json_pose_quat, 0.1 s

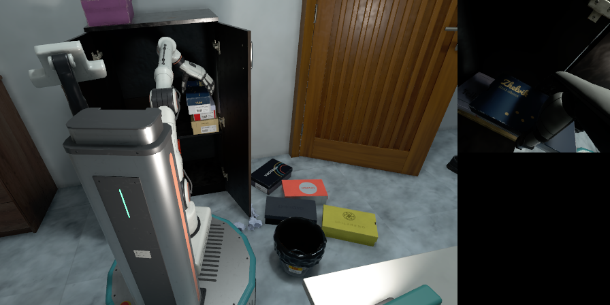R 761 39 743, 17 8 -98, 26 -96 -4, 126, tips 21 -7 177, 31 141 178, 6 140 179, -18 140 173, -39 141 149. Base. Camera -686 -324 1315, 82 11 -56, 11 -99 -5
{"arm": {"position": [0.761, 0.039, 0.743], "rotation": [0.031, -0.987, -0.130, -0.088], "gripper": 0.126, "thumb": [0.021, -0.007, 0.177], "index": [0.031, 0.141, 0.178], "middle": [0.006, 0.140, 0.179], "ring": [-0.018, 0.140, 0.173], "little": [-0.039, 0.141, 0.149]}, "base": [0.000, 0.000, 0.000]}

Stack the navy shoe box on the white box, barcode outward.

{"arm": {"rotation": [0.033, -0.987, -0.130, -0.088], "gripper": 0.136, "thumb": [0.021, -0.015, 0.175], "index": [0.030, 0.147, 0.177], "middle": [0.006, 0.149, 0.178], "ring": [-0.018, 0.150, 0.172], "little": [-0.039, 0.148, 0.145]}}
